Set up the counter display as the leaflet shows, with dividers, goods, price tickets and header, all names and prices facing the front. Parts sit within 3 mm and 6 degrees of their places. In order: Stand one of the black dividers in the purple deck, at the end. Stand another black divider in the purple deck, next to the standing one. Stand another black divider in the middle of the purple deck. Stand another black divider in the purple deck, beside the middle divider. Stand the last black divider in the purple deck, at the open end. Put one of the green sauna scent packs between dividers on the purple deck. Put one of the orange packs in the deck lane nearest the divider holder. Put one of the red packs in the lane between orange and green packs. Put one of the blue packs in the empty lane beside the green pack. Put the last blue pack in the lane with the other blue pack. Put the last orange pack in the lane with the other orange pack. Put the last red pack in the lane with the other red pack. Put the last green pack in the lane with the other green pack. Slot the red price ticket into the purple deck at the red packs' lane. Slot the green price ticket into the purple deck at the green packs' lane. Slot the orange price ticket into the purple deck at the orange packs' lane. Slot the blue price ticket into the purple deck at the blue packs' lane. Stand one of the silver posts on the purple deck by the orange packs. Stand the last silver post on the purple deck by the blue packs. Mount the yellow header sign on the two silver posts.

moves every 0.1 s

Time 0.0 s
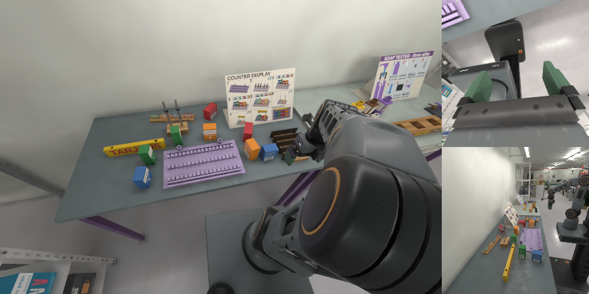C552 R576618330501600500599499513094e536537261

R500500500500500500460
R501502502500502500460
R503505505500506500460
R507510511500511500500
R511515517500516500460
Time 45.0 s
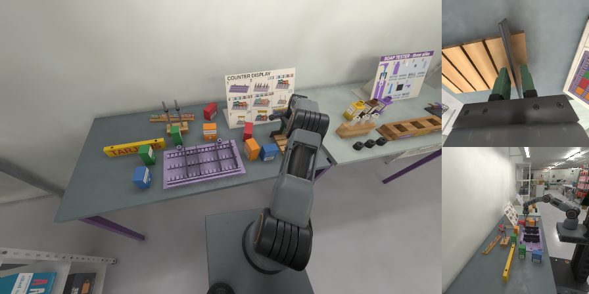C552 R596669411500600500480500598022e567585338

R500511500
hold
hold
R500499500500500500486
hold
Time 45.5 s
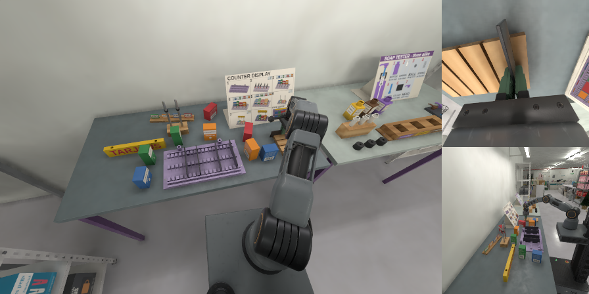C552 R596672411500600500480500598006e567587339

hold
hold
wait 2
R500492500
R500482500
R500466500
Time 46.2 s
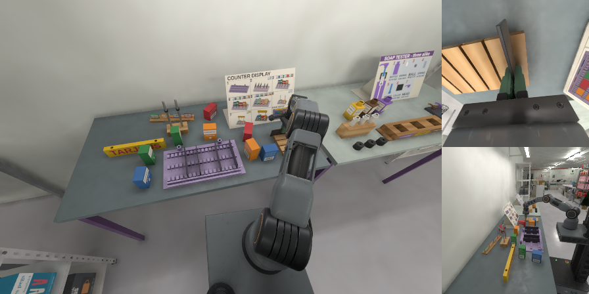C552 R596669411500600500480500598003e567585338

R498454499
R489448495500503500500
R476451491500507500500
R460463485499512500500
R448476481499515500500
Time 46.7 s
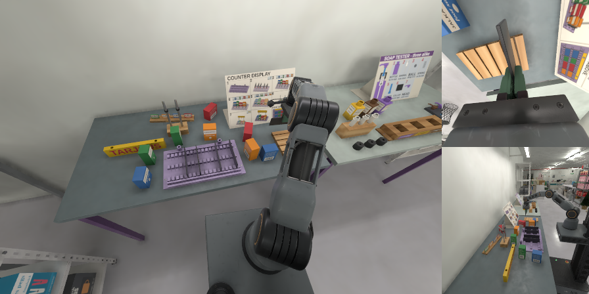C552 R589646409501600501487499599003e560569331

R441483478499516500500
R440484478500517501500
R440485478500518501500
R440486477500518501500
R439487478499517500500
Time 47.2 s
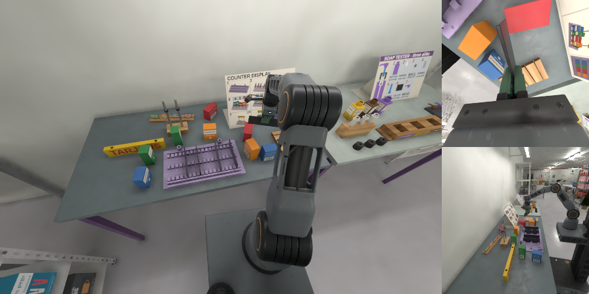C552 R555636397500600501521499598003e546553318

R439488478499517500500
R439491478500518501500
R438494477500518501500
R437498477499518501500
R438502478499518500500
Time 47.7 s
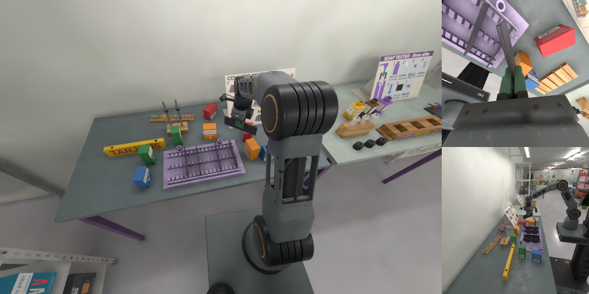C552 R523631385500600500551499586003e535546308

R438506478500518500500
R438508478500518501500
R439512478500518501500
R439515479500518500500
R439518479500517500500
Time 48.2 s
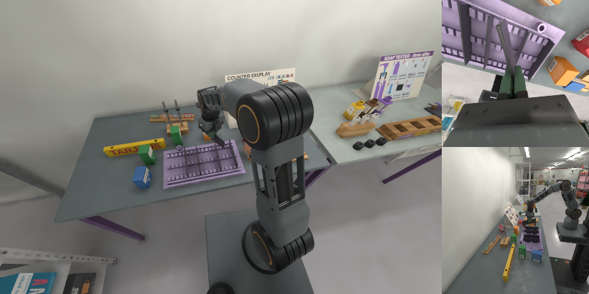C552 R491636373501600501576499565003e524547305

R440520479500517501500
R441521479500517501500
R440521479500517501500
R439521479500517500500
R442522480500517500500
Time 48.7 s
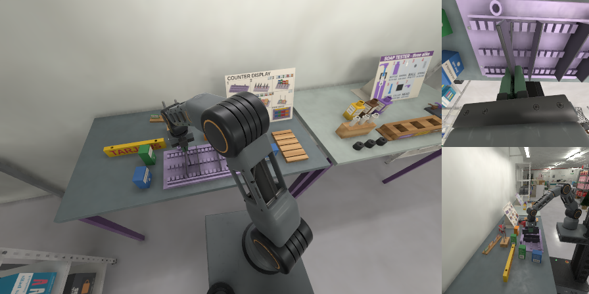C552 R463646363501600501591499542003e508554306

R448525482500515501500
R457528485500512501500
R474528491500508501500
R488525497
R497516500
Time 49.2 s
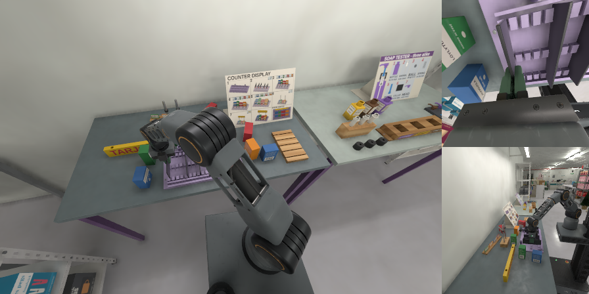C552 R442660356501600501598499521003e496563308

R499509501500500500500
hold
R500502500
R501501500
hold
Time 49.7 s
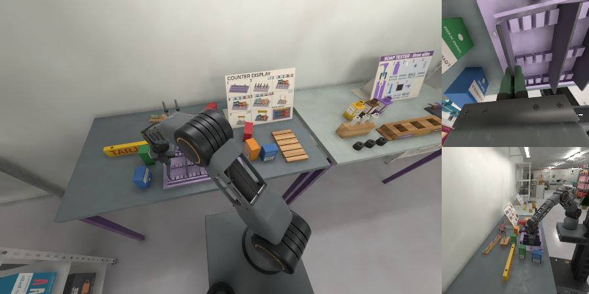C552 R441662356501600501598499521003e495565309

hold
hold
R500501500
R501503500
R501505500
R501506500
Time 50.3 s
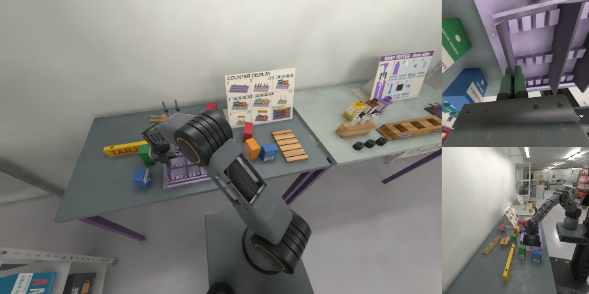C552 R442664356501600501598499521003e495565309

R500506500
R500506500
R500505500
R500505500
R500506500
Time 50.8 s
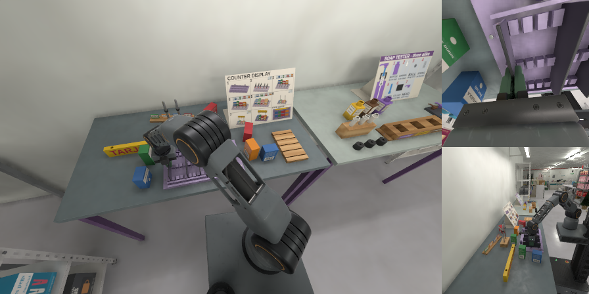C552 R442667356501600501598499521003e494567310

R501506500
R500506500
R500505501
R500505501
hold
R501502499
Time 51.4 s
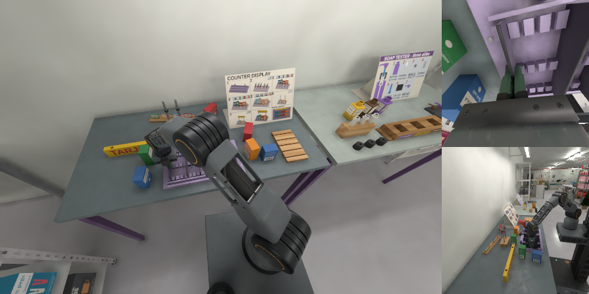C552 R442670356500600501598500521003e493568311

hold
hold
R500500500
hold
hold
hold
R500500500500500500510
R500500500500500500509
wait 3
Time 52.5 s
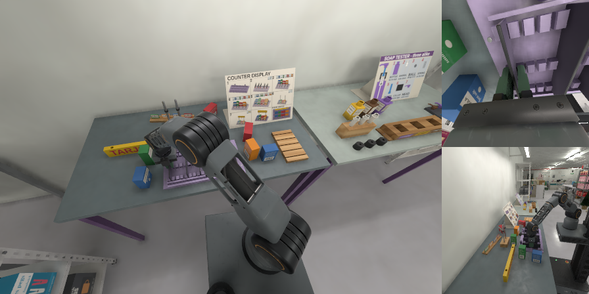C552 R442670356501600501598499521012e493568311

hold
R500499500
R501494500
R501485500
R500468500
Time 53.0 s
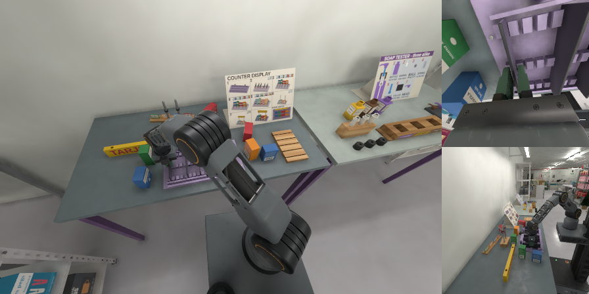C552 R442665356501600501598499521012e494567310

R498453500500500500540
R489448504501501501540
R476453509503502501540
R459466515507504501540
R447479519509506501540
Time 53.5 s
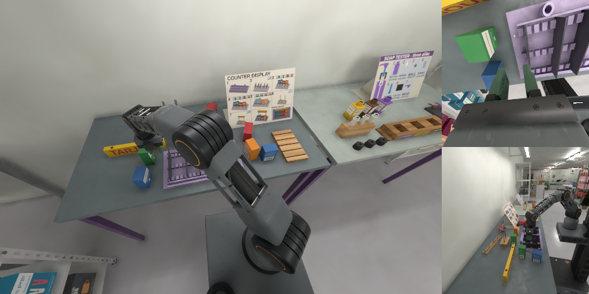C552 R432644360499600506598500518030e495563307

R448491519509505502536
R457501516508504502500
R473512510505503501500
R487520506
R496517502
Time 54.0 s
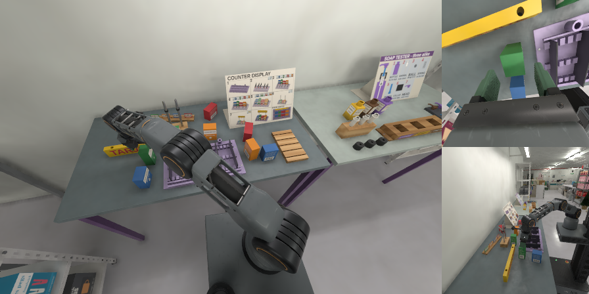C552 R414645366499599517599500511066e483580310

R499508500
hold
R500501500
hold
hold
R499504503
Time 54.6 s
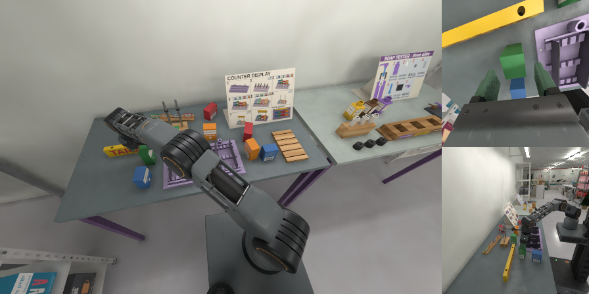C552 R413647366498599517599500512066e483581310

R497508505501501500500
R497515505
R498518502500501500489
R500519500
R500516500
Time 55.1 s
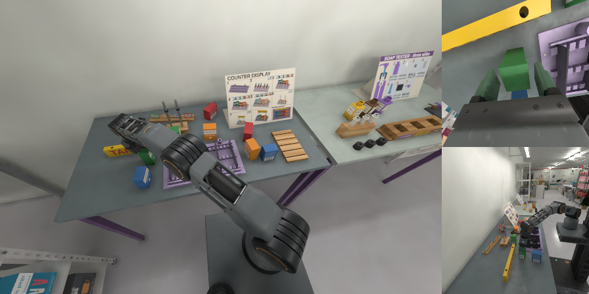C552 R412655368499599517599500510066e481586311

R500511500
R500506500
hold
hold
R501500500500500500486
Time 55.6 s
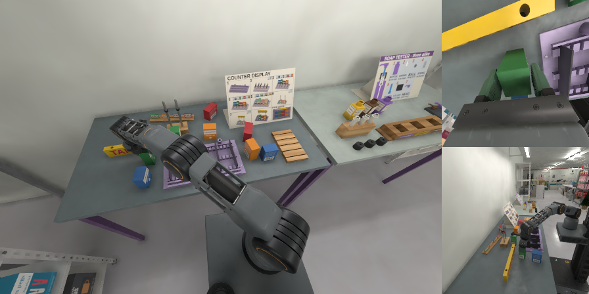C552 R412658368499598517599500510055e481588312

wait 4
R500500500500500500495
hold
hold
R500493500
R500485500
